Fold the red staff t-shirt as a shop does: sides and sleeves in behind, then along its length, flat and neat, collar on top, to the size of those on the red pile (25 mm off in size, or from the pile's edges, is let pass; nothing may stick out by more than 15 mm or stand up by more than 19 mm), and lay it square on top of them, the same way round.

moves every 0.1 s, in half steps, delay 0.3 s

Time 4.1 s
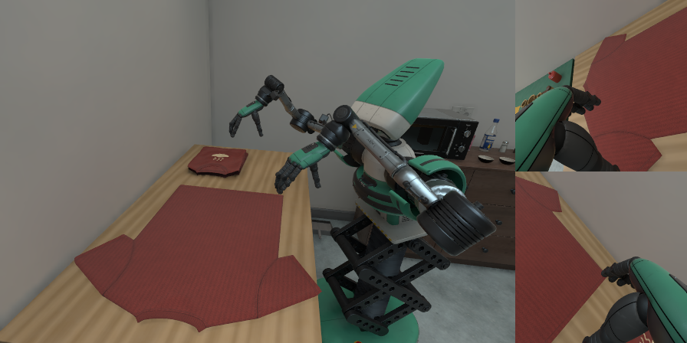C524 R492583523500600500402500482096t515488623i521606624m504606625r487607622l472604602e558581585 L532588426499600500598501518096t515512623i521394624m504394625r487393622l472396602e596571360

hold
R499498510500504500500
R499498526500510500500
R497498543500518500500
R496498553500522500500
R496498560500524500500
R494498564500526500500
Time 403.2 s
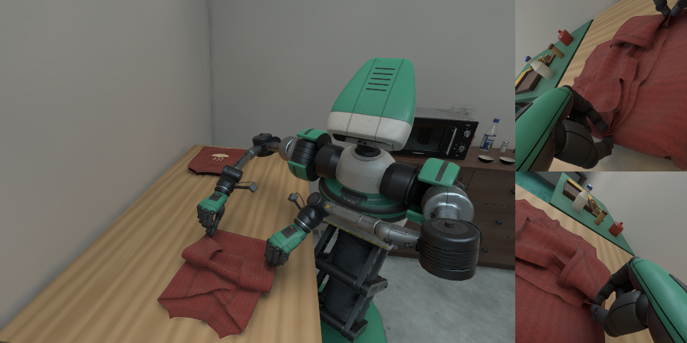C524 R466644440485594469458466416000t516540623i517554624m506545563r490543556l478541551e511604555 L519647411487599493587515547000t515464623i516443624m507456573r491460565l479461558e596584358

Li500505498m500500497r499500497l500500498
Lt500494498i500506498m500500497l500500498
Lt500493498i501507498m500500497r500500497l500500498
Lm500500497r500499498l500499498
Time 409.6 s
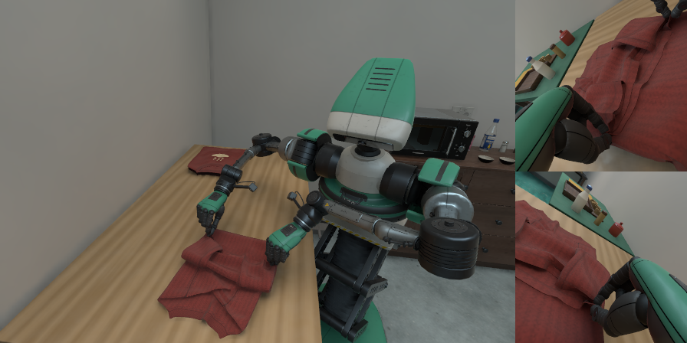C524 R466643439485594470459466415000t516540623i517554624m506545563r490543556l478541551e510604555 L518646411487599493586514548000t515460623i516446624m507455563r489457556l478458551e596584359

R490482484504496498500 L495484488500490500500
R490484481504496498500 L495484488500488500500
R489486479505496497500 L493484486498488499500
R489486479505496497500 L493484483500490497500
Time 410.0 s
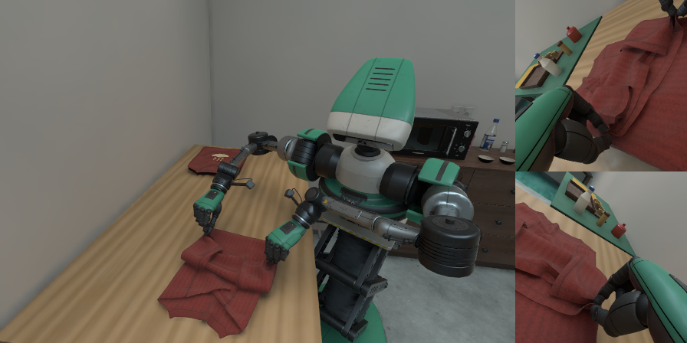C524 R465640437487595472460470413000t516540623i517554624m506545563r490543556l478541551e505601552 L517643409488599492583514554000t515460623i516446624m507455563r489457556l478458551e596582359

R489488477507494498500 L493486481501490498500
R488490474507494498500 L492488479503488497500
R485490471508494497500 L492488479503490497500
R484490470508494497500 L490488478504490495500
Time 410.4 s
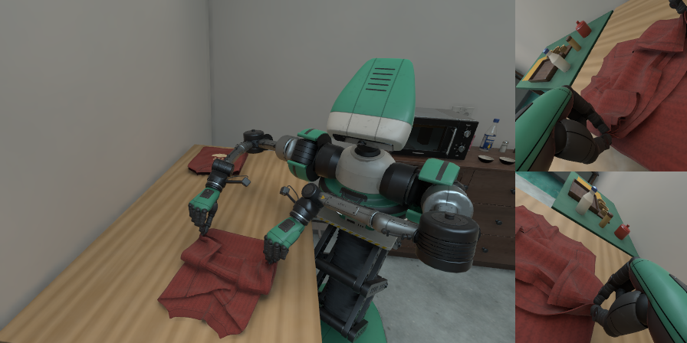C524 R462637433490596476462474411000t516540623i517554624m506545563r490543556l478541551e499598547 L516639406489599491579514560000t515460623i516446624m507455563r489457556l478458551e595581360

R484490467511492496500 L491488474504490495500
R485490466511492496500 L488488471505490494500
R483490464511492496500 L488490471505492494500e507490498
R483494464513492498500 L488492471505492494500e502494501
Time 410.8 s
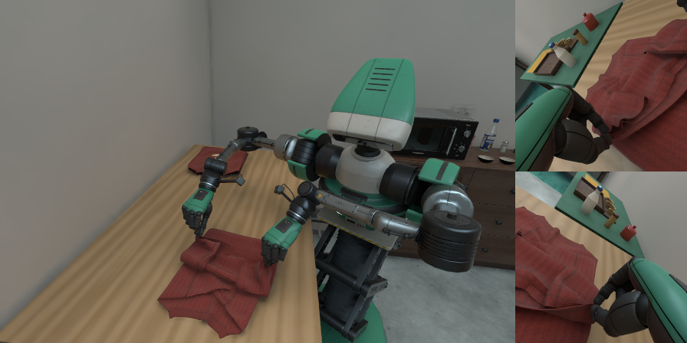C524 R460635427493598481466479408000t516540623i517554624m506545563r490543556l478541551e492593540 L514637402492599493574511566000t515460623i516446624m507455563r489457556l478458551e595580359

R483494464513492498500 L487492470507490495500e503498500
R483498464513492498500 L487496470508490494500
R482496463511492496500 L488496468508492494500
R482500463511492496500 L488498468508492491500
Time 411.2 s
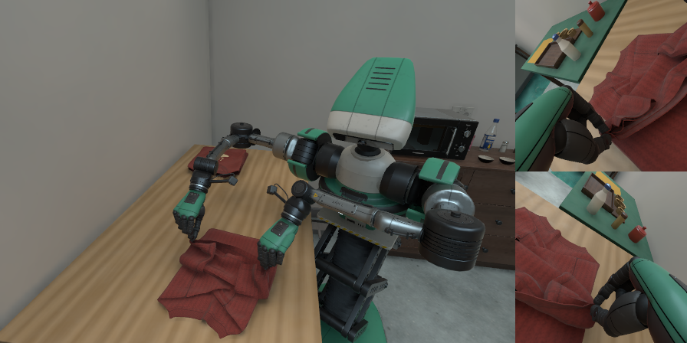C524 R456634420497599489471488405000t516540623i517554624m506545563r490543556l478541551e486585530 L512635395496600496570505571000t515460623i516446624m507455563r489457556l478458551e596579359

R483498461513494498500e480472440 L487500470509490492500
R483500461513494498500e485474439 L487500470508490494500
R483500461513494498500e487478438 L488502468508492494500
R485504463511494499500e490484438 L488502468508492494500
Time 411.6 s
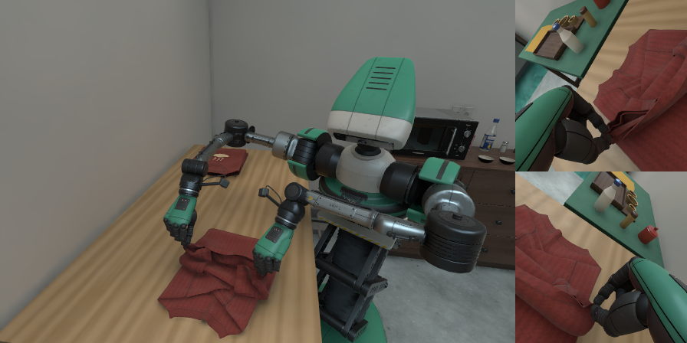C524 R453634412500600497476497403000t516540623i517554624m506545563r490543556l478541551e481580519 L510635389502600502566497575000t515461623i516446624m507455563r489457556l478458551e597580359

R485502463511494499500 L486502467508490494500
R486504467510496498500 L487502470508490494500
R492502479 L492502482505494497500
R497500492 L498500493
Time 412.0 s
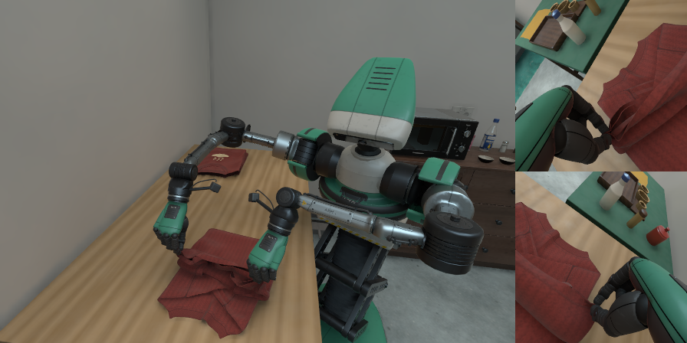C524 R450634405501600506481507402000t516540623i517554624m506545563r490543556l478541551e478576505 L507635383507599508560489579000t515461623i516446624m507455563r489457556l478458551e596581359

hold
hold
hold
L500500500
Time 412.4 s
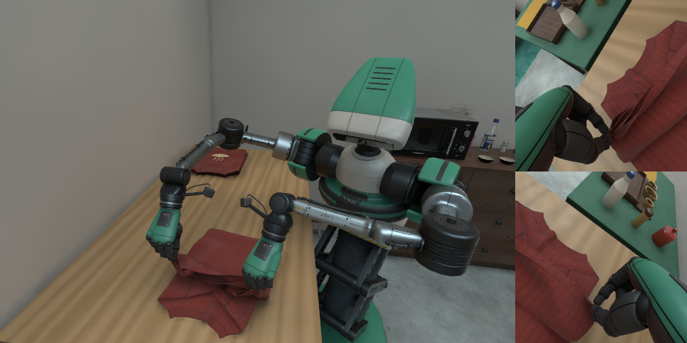C524 R448635400503599511483511402000t516540623i517554624m506545563r490543556l478541551e478575498 L506636379509599513556484581000t515461623i516446624m507455563r489457556l478458551e595582360

hold
hold
hold
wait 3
R496502486506496500500 L496502489504496498500
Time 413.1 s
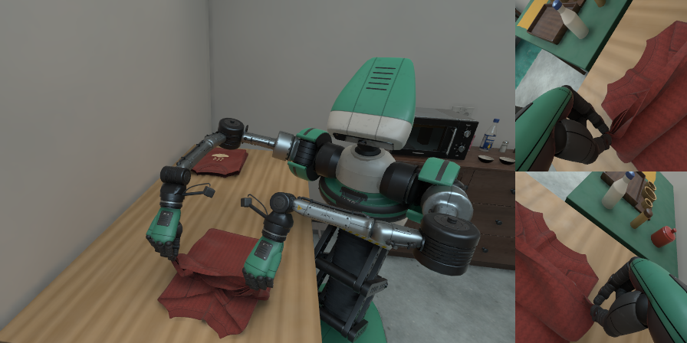C524 R448635400502599511482511402000t516540623i517554624m506545563r490543556l478541551e478575498 L506636379509599513556485581000t515461623i516446624m507455563r489457556l478458551e595582360

R491504474511496499500 L492504479507492495500
R489506464511496499500 L488506471510490495500
R486508467511496499500t500507498 L488508471511490494500
R488508471511496499500 L490508472510492495500
R490512472511496499500 L490510475508492494500e488502508
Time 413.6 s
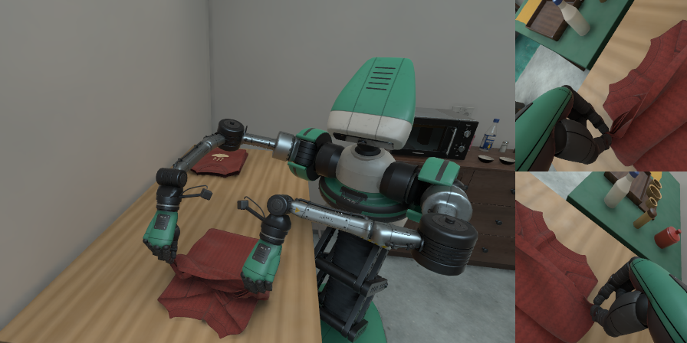C524 R447636397502599516484516403000t516540623i517554624m506545563r490543556l478541551e478574493 L505636376510598516553481583000t515461623i516446624m507455563r489457556l478458551e594583360

R490514472508496499500 L491514476507492495500
R490518472508498499500 L490516478508494497500
R490518475508498499500 L492518479507494498500
R491518476508498499500 L492518479505496497500
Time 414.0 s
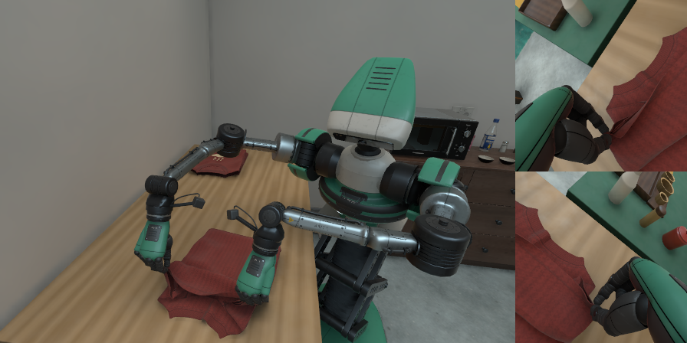C524 R444638391503597523487524404000t516540623i516554624m506545563r490543556l478541551e479576481 L503639371513596523547473584000t514461623i517446624m507455563r489457556l478458551e592585361

R492516479507498501500 L493516483504498498500
R493516483507500501500 L493516486504498498500
R493514486 L495516488
R495516488504500501500 L495516488
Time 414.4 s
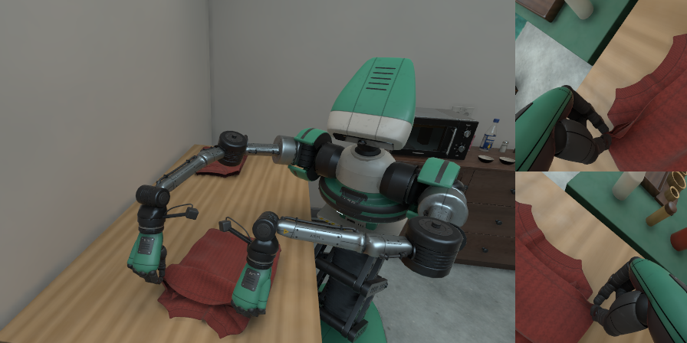C524 R442642386504596529489530405000t516540623i516554624m506545563r490543556l478541551e481579469 L501642366515595528543468584000t514461623i517446624m507455563r489457556l478458551e590587362

R495514488504500501500 L495514490500500500500
R496514489 L497514492
R498508493503500500500 L498508496501500498500
hold
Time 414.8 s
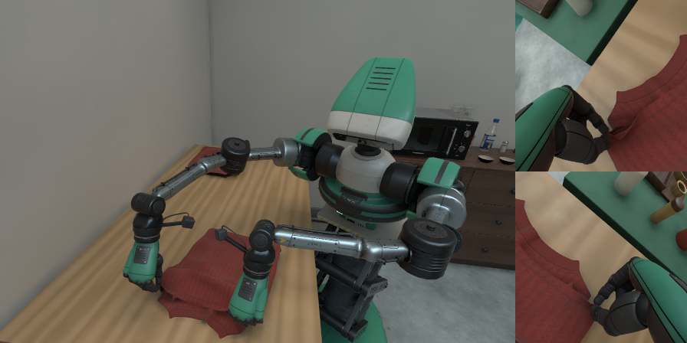C524 R441646383503594533489533406000t516540623i517554624m506545563r490543556l478541551e484582462 L500646364515594530542467584000t514461623i517446624m507455563r489457556l478458551e589589363

hold
hold
hold
R500498497 L498500496
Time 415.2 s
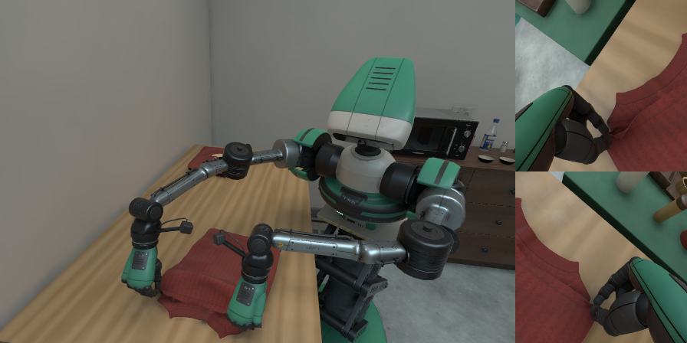C524 R441647382504594535489535407000t516540623i517554624m506545563r490543556l478541551e487584457 L499647363516594531542466584000t514461623i517446624m507455563r489457556l478458551e588590364

R497500495498500499500 L497500492
R497500492 L496500489
R495500490 L498500487
R496498489 L498500487500500503500
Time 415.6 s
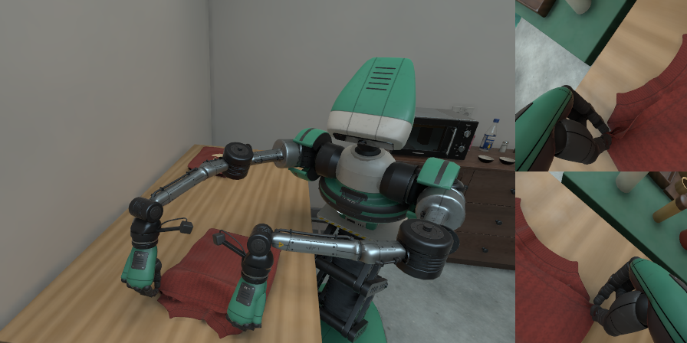C524 R440647382503594534489535407000t516540623i517554624m506545563r490543556l478541551e487584457 L499647362516594531542466584000t514461623i517446624m507455563r489457556l478458551e588590364

R496500489499500502500 L496500489
R496498489 L496500489
R497498492 L497500492
hold
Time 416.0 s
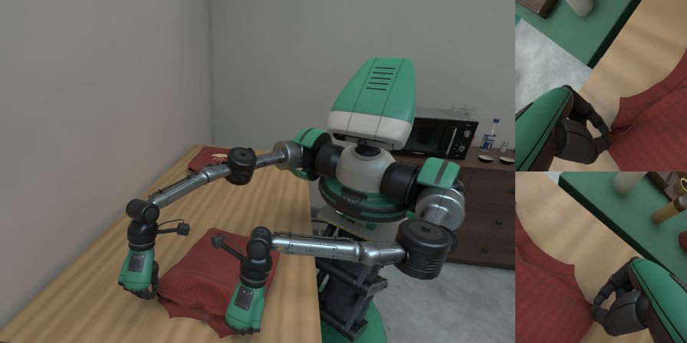C524 R440647380504594534489534407000t516540623i517554624m506545563r490543556l478541551e490587452 L498648360515594531542466584000t514461623i517446624m507455563r489457556l478458551e588590364

R501500498500500500500 L500498497
R500498500
hold
hold
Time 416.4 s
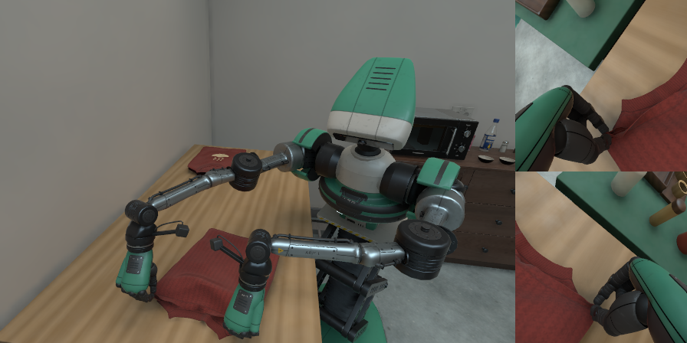C524 R439648379504594534489534406000t516540623i517554624m506545563r490543556l478541551e494589446 L498648359515594531542466584000t514461623i517446624m507455563r489457556l478458551e587590365

hold
R498500499497500500500 L500500500496500502500
R498500499494500500500t500502499i500498499m500499503r500499502l500500501 L500500500493500502500t501496499i500503499m500501503r500501502l501501502
R498498499492500501500t500494501i499506501m500499504r500499504l501498506 L500498497490500502500t501505501i499494501m499501507r501502506l500501504
R498496499490500502500t499492501i499507501m500500507r500498509l501498507 L498496496490500502500t501506501m499502509r501504508l501502508
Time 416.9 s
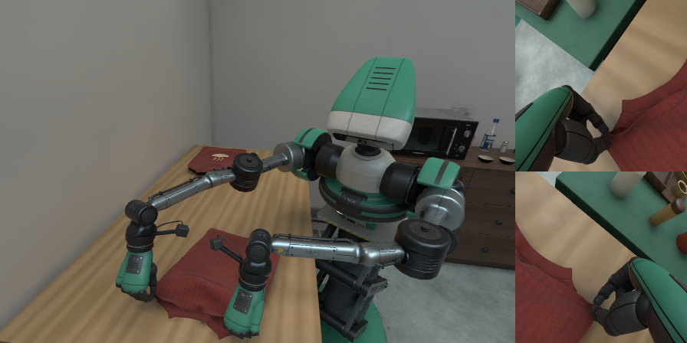C524 R439648379504594533489534406000t516540623i517554624m506545563r490543556l478541551e495589446 L498648358515594531542466584000t514461623i517446624m507455563r489457556l478458551e587590365

R498496496489500501500t499486501i498513501m500500506 L500496494490500505500t501512501i499487501m499500508r500502508
R498494496489500501500t500490501i499509501m500500503l500499504 L500494494490500505500t500511500m500500505
R498490496489500501500m500500502r500500502l500500502 L500492494490500505500t499507500r500500502
R498486496490500502500m500500502 L498486496492500503500m500500501r500500501l500501501e505486497
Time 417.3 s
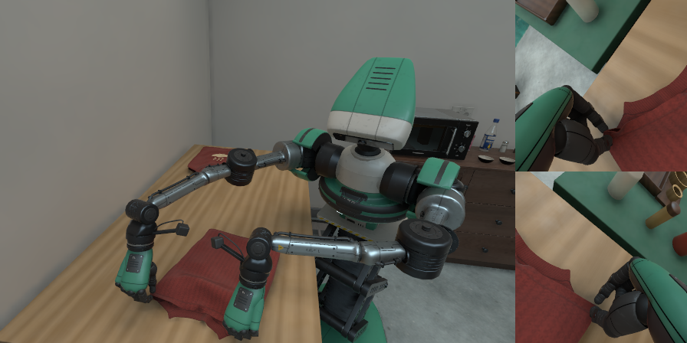C524 R439647378503596529489529405000t515536623i516558625m507544567r490541560l479540556e489587452 L497647358513596525543472586000t515464624i516443625m506457569r490459561l478460555e588590364

R498482499492498501500e489482522 L500480497492500503500t500501500e506482500
R502478501490498499500t500499500i500502500m500500502 L501476498490498505500t500502500i499498500
R502470504489498501500t500497500i500503500m500500502 L502472501489498506500t500503500i499497500
R502470504487498502500 L502470501489498506500t500503500
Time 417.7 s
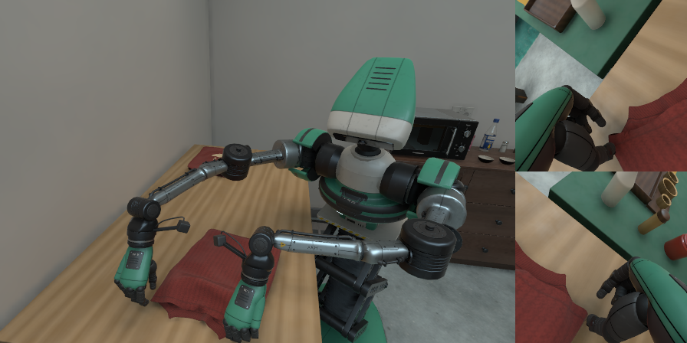C524 R438646377502598521489522403014t515526624i515567626m507544571r490541566l478539560e486585458 L497646356510598519544479587014t515474624i516433625m506457574r490460566l479461559e589588363

R502476504486498501500 L502476501488498505500i500498500
R502484504484498500500m499500501 L503482503486498507500
R503488503483496501500 L503488503486496507500
R509488502483494501500t500498500i500502500 L507488504485496508500t500502500i500498500
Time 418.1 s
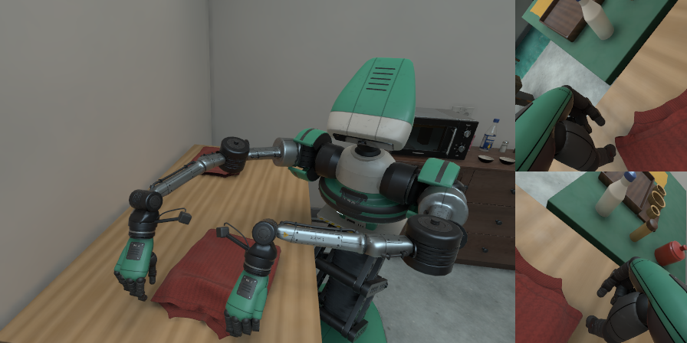C524 R438640377501599514490514401018t515524624i515570626m507544573r490541566l478539560e483581464 L497641356506599512543487589018t515476624i515431625m506456574r490460566l479461560e590585362

R514490502482494500500 L511490502483496507500
R518490500482494500500 L516488503483496507500
R523492498482494500500 L517490505482494505500
R527490497482492500500 L521492503482494505500
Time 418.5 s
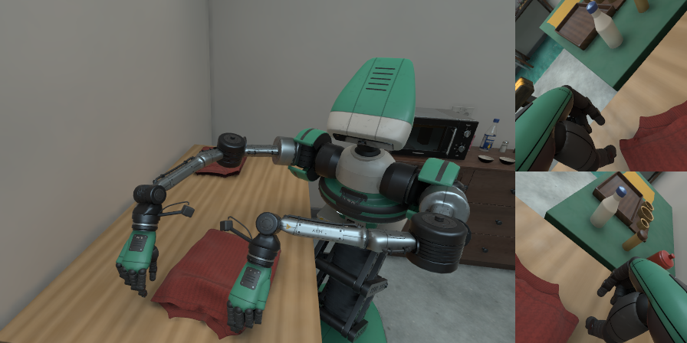C524 R439638377500600503493503400019t515523624i515570626m506544574r490541566l479539560e480581472 L497638356501600502542498591019t515477624i515429626m506456574r490460566l479461560e592583361

R532492496480492499500 L526492504482494505500e512484495
R538492496480490499500 L529492504482494505500
R544494496481490497500 L533492505482494505500
R546496495481490497500t500498500i500502500 L537494506482492505500t501502500i500498500
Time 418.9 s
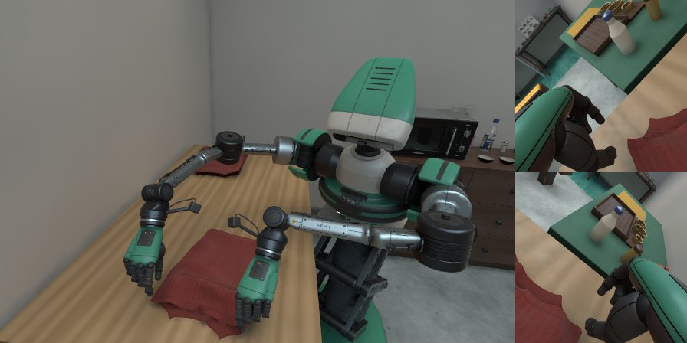C524 R443636376500599490497490401021t515521624i515572626m506544574r490541566l479539560e478582480 L501636356497599489538511592021t515478624i515428626m506456574r490460566l479461560e594581360

R549496492481490497500 L540494506482492505500
R553496491480490499500t500498500e498510527 L542496507482494505500
R556498491483490498500 L544496504482494505500t500501500
R559498490483490498500 L546496505483492504500
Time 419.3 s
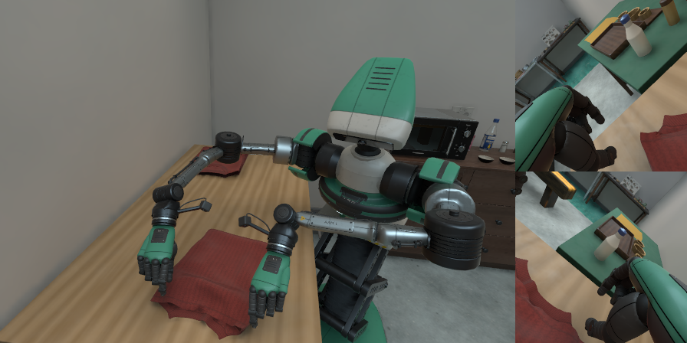C524 R452634374502597476503476403022t515521624i515572626m506544574r490541566l479539560e476584487 L507634357493597477533524591022t515479624i515428626m506456574r490460566l479461560e597579359

R560498489483490498500 L547498507483492504500
R560500489483492498500 L547498507485494505500e515490495
R559498488483492498500 L547498507486494504500
R560500489486492498500 L546498505486494504500
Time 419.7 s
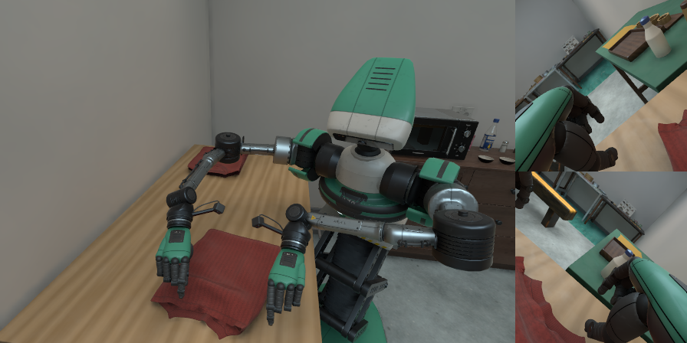C524 R463633372505593464510464407024t515520624i515574626m506544574r490541566l479539560e476587492 L516633358490593464528537589024t515480624i515426626m506456574r490460566l479461560e601578357

R557500489486492498500 L543502506487494502500
R553500488489494498500t500498500i499502500 L541500504487496502500t500502500i500498500
R549502490489496498500 L539500504489496504500
R542500492490496499500i500502500 L533500505490496502500e506484500
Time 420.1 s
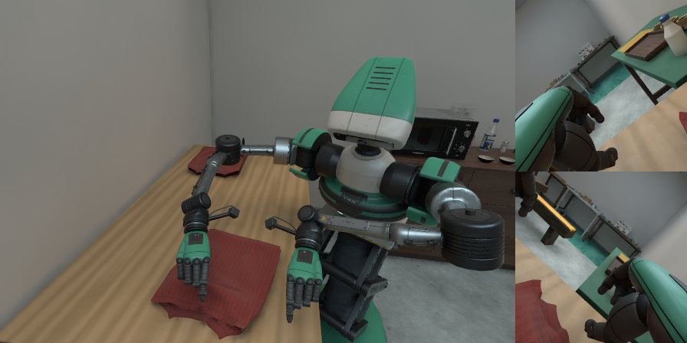C524 R475633369508589454515453413024t515519624i515574626m506544574r490541566l479539560e476590494 L525633359489588454523547585024t515480624i515426626m506456574r490460566l479461560e604576356

R525500495 L520500504t500501500e500482503
hold
hold
R500500500
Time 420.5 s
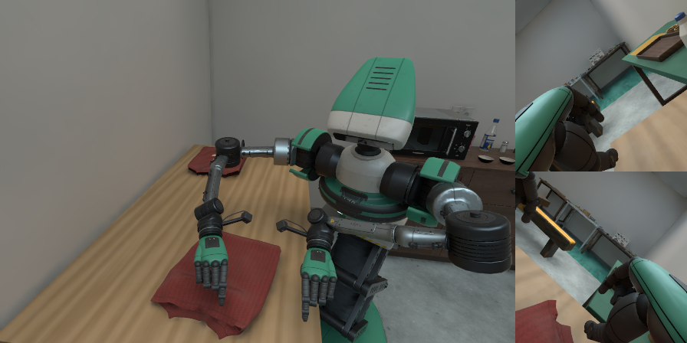C524 R485633367511584448517446417027t515518624i515576626m506544574r490541566l479539560e476592495 L533633359488584448519554582027t515482624i515424626m506456574r490460566l479461560e605576355

hold
B496497498
B490491494
L500498503 B482484490
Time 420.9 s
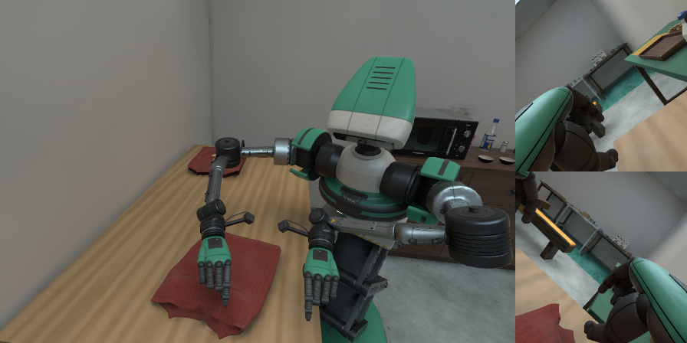C524 R486633366511584447518446418027t515518624i515576626m506544574r490541566l479539560e476592494 L534633360488584447519555582027t515482624i515424626m506456574r490460566l479461560e605574356

B475477486
B469472483
B464468480
B461465478
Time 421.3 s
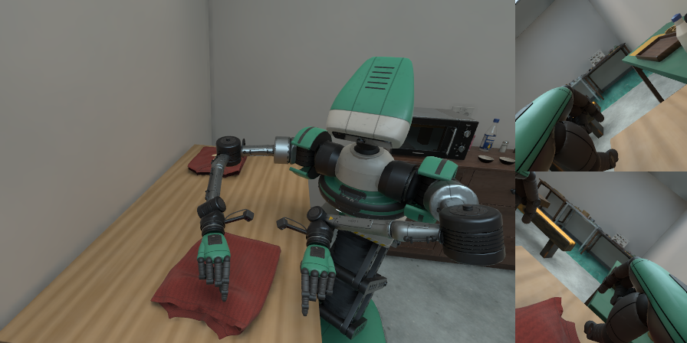C524 R485633372510584447516446417027t515518624i515576626m506544574r490541566l479539560e476592501 L532633365487584447520554582027t515482624i515424626m506456574r490460566l479461560e603574361

B458462477
B457462477
B457463477
B460464477
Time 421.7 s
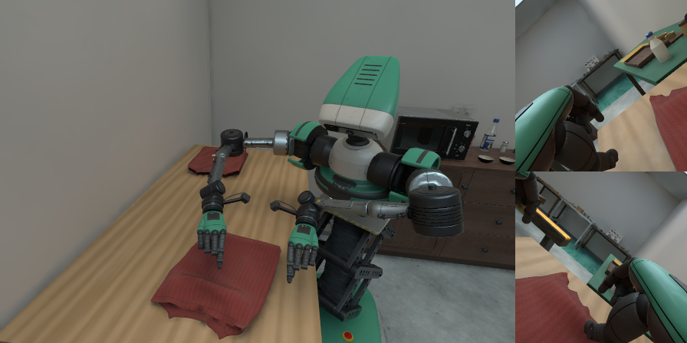C524 R479633398507584447512446417027t515518624i515576626m506544574r490541566l479539560e478592527 L526633388485584448525554580027t515482624i515424626m506456574r490460566l479461560e597574380

B463467479
B468472482
B474477486
B482483490
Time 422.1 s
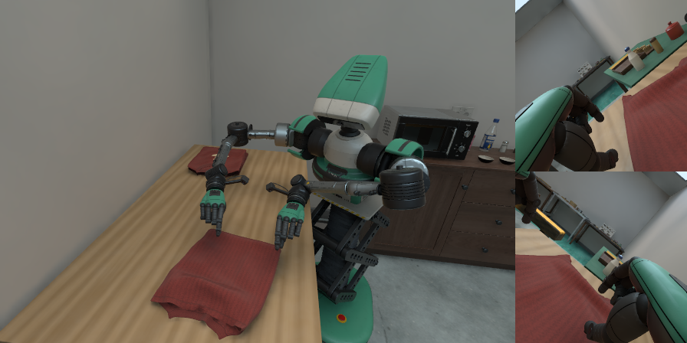C524 R475633430504584446506446416027t515518624i515576626m506544574r490541566l479539560e482592558 L521632417481584449530555578027t515482624i515424626m506456574r490460566l479461560e591574403

B489490494
hold
hold
hold
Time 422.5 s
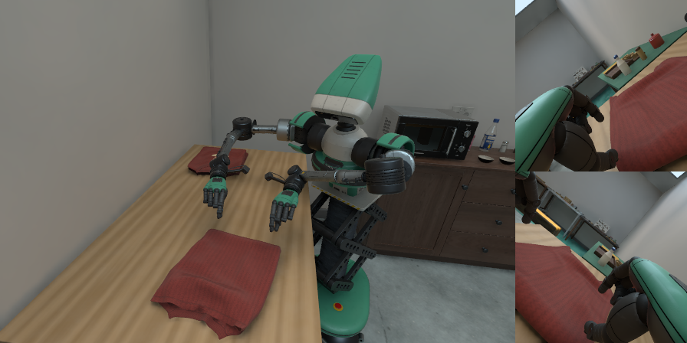C524 R473632451501584446503446416027t515518624i515576626m506544574r490541566l479539560e485592578 L519632436479584449533555577027t515482624i515424626m506456574r490460566l479461560e588574419

hold
hold
hold
hold
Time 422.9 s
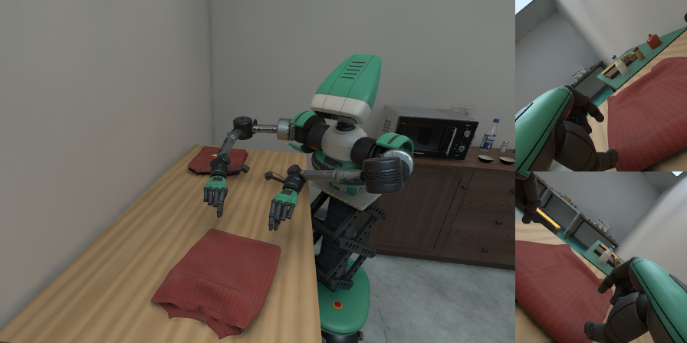C524 R473633452501584446502446416027t515518624i515576626m506544574r490541566l479539560e486592580 L518633437479584450534554577027t515482624i515424626m506456574r490460566l479461560e588574420

R503506500 L501506498
R503510503 L500512500
R505516504 L500516500503500500500
R505518504503502500500 L500516500
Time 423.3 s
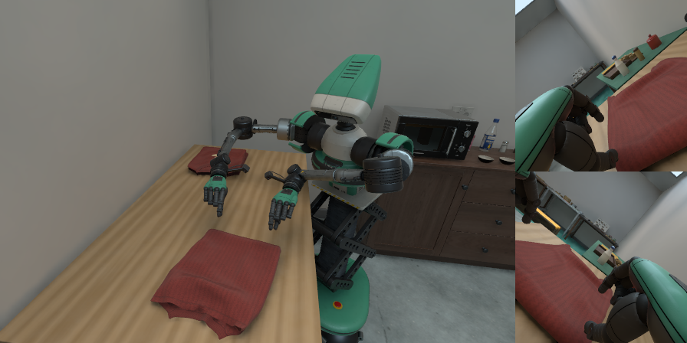C524 R473633452501584446502446416027t515518624i515576626m506544574r490541566l479539560e486592580 L518633437479584450534554577027t515482624i515424626m506456574r490460566l479461560e588574420

R506522502 L501520498
R504520501 L501522498
R504524501502502501500 L500524497503500500500
R503524500503502500500t500503500i499496500 L500524497t500497500i500503500
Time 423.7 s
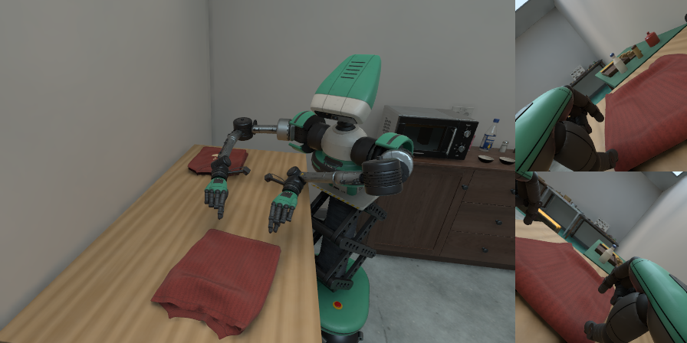C524 R474636453501584446502446416027t515518624i515576626m506544574r490541566l479539560e486593580 L518636437479585451534553578027t515482624i515424626m506456574r490460566l479461560e588576420

R503526500t501504499i500496499 L501526496503502500500
R500528500503502500500t501509499i501491499m501500498r500500498l500500498 L501528496t500493499i500508499m500500498r500499498l500499498e497508500
R498528499t500501500i500498500m501500500r500499500l501500500 L500528494503500500500t500499500i500501500m500500501r500499500l501500500
R498528496503500500500t500503500i500495500m500500499r500500499l500500499 L498528496504500498500t500496500i500505499m501500500l500500499
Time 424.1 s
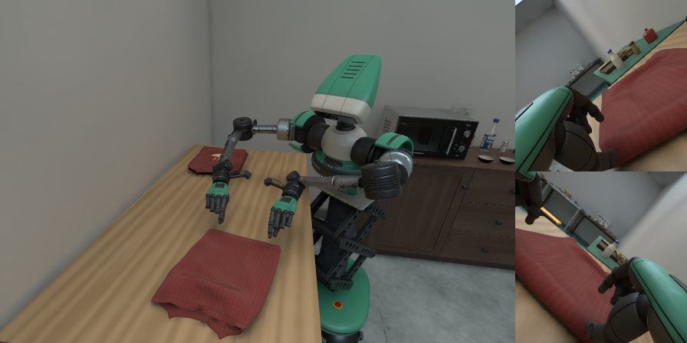C524 R474640453500585448501448415027t515518624i515576626m506544574r490541566l479539560e486593579 L518641436479585452534553578027t515482624i515424626m506456574r490460566l479461560e587579420

R498528493503500500500t499497501i499503501m500500501r500500501l500500501 L497526495t500501500i500498500m500500501r500500501l500500501
R498524493504500501500i500502500r500500501 L498524493504500498500t500501500
R497516492507500501500 L499518492505500497500
R497510492508500499500 L498510490505500497500
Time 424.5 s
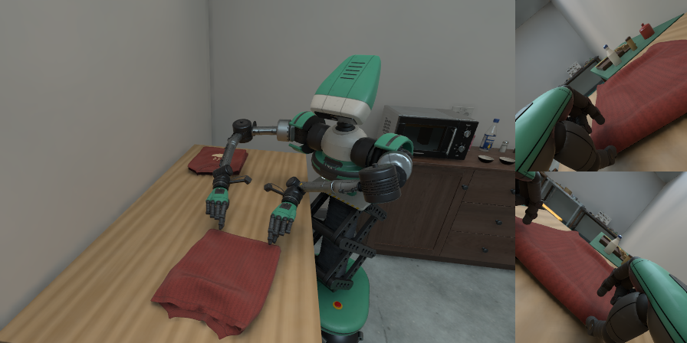C524 R474647453500586449500449414019t515523624i515570625m507544573r490540565l479539559e486596578 L518647436479586454535551579020t515478624i515429625m506457574r490460565l479461559e587581419

R496504489507500501500 L496504489507500498500
R497504492507500501500e497478479 L497504492508500497500
R498500490507500501500 L497502492508500497500t500497500i500502500
R497500492506502500500 L497502492t500493499i500506499m500500498r500500498l501500498
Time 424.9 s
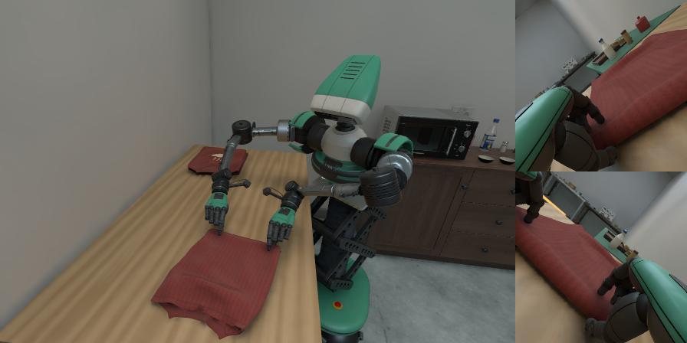C524 R474650451500588453501453412022t515521625i515572625m507544574r490540566l478539560e485596574 L518651434481588456536547581021t515478624i516428625m506457574r490460566l478461560e588583419

L500502494503500500500t501489498i501510498m500500497r500500497
R498500499502500501500 Lt501492499m500500497l501500497
L500498500t500497500i500503500m500500497r500500497
Lt499501501i499499501m500500497r500500497l500500498
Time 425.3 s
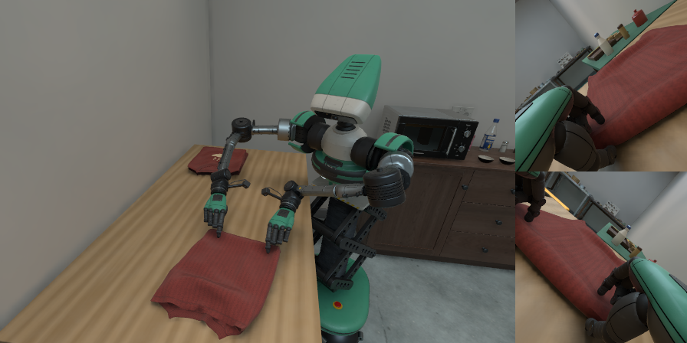C524 R473651449500590457500457410022t515521625i515572625m507544574r490540566l478539560e485592570 L517651432483590461536543583018t515476624i516429625m506457573r490460565l479461559e590583418

Lt499502501m500500497l500500498
Lm500499498r500499498l500499498
Lm500500501r500499500l500499500
Rt500502500i499499500 Lm500500502r500499501l500500501
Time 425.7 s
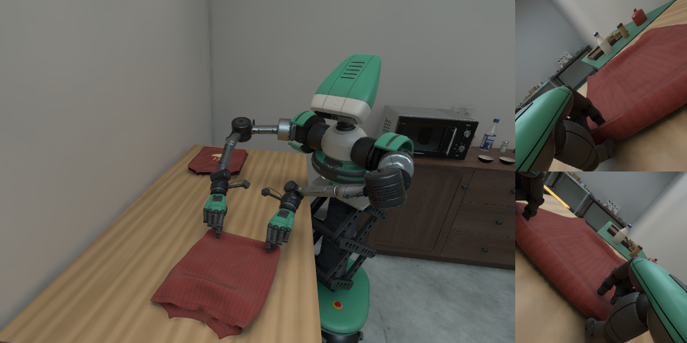C524 R473651449500591458501458409022t515521625i515572625m507544574r490540566l478539560e485591570 L517651432483591461536542583009t516470623i516435624m506457569r490460562l479461556e590583417

R500500500498500499500t501505499i500496499 L500500500497500500500t500501500m500500502r500500502
R501500498496500499500t501512498i501490498m500500498r500501498l501500498 L499500502496500502500i500498501m500500506r500501505l500501504
R500500500493500499500t501517496i502484496m500500497r500500497 L499500502493500502500t500498500i500501500m500500505
R498500499492500501500t501516496i502486496m500500497l501501497 L499500502492500503500t501493499i501506499m500500502r500500502l500500502
R498502499490500499500t501512497i501489497m500500497r500500497 L502500501492500503500t501487497i501512497m500500497r500500497l501499498
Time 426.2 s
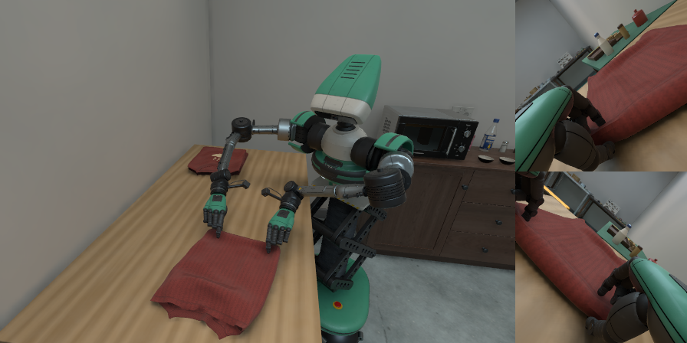C524 R473651449500590457500457410018t515524624i515570625m507544574r490540566l478539560e485592570 L517651432482590460536543583011t515472624i515434625m506457569r490459562l479460556e590583417

R500500497490500499500m500500497r500500497l501500498 L502500501493500502500t501484496i502515496r500500497
R501502498493500499500t500506499i501493499m500500497l500500498 L500500500493500502500t501487496m500500497r500500497
R501500498493498499500t500507498i501492498m500500497r500500497l500500498 L500500500492500503500i502510497m500500497r500500497l500500498
R498502499492498501500t500508498i501491498m500500497l500500498 L500502500493500505500t500491497i501511496m500500497l500500498
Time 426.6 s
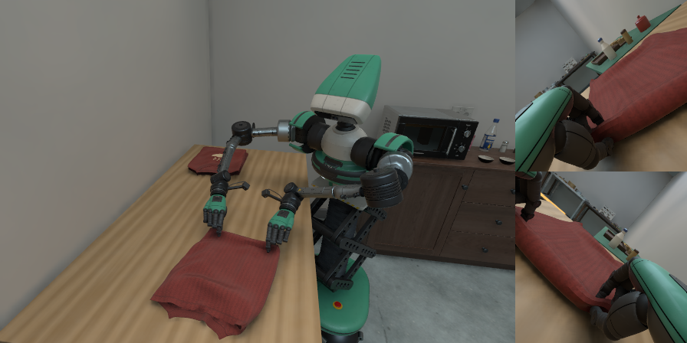C524 R473652448500588452500452412000t516538621i517558622m507544570r490540562l479540557e485597572 L517651432481588456535548580001t516464623i516440624m506457571r490460563l479460557e588584418

R498502499492500501500t500509497i501490497m500500497r500501497l500501498 L500502500495500503500t500491497m500500497r500500497l500500498e491498508
R498500499494500500500t500510497m500500497r500501497l500501498 L500500500496500502500t500490497m500500497r500500497l500499498
Ri502490497m500500497l500501498 Li502511496m500500497l500499498
Rm500501498r500501498l500501498 Lm500500497r499499498l500499498
